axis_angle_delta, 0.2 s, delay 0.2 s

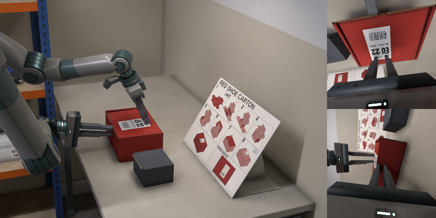R 591 -9 87, 94 -27 -18, -18 5 -98, 14. L 732 -49 120, 34 -10 -94, 28 96 0, 26. Base. Camera -131 -1405 898, 52 75 -42, 83 -56 3

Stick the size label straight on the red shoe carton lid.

right position: 0.0 0.0 0.0; rotation: 0.06 0.99 0.10 0.3; gripper: 1.4
left position: -6.3 1.9 -0.6; rotation: 0.06 0.86 -0.50 0.1
base: 0.0 0.0 0.0
